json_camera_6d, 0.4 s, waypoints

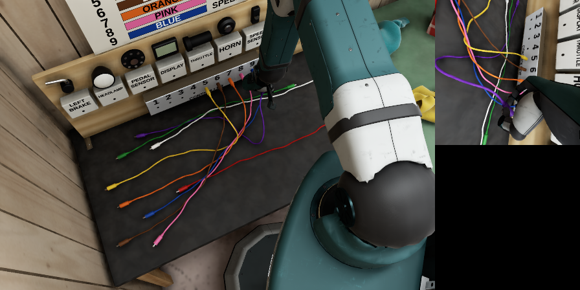R 153 -178 1064, 55 9 83, -81 -17 55, 0, tips 18 36 106, 18 57 108, 7 45 62. Base. Camera 990, -4 -44 -90
{"arm": {"position": [0.153, -0.178, 1.064], "rotation": [-0.194, 0.981, 0.019, -0.814, -0.172, 0.555], "gripper": 0.000, "thumb": [0.018, 0.036, 0.106], "index": [0.018, 0.057, 0.108], "middle": [0.007, 0.045, 0.062]}, "base": [0.000, 0.000, 0.000]}

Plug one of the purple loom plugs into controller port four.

{"arm": {"position": [0.081, -0.164, 1.060], "rotation": [0.086, 0.994, -0.066, -0.846, 0.108, 0.522], "gripper": 0.000, "thumb": [0.019, 0.044, 0.103], "index": [0.021, 0.048, 0.103], "middle": [0.007, 0.045, 0.062]}, "base": [0.000, 0.000, 0.000]}
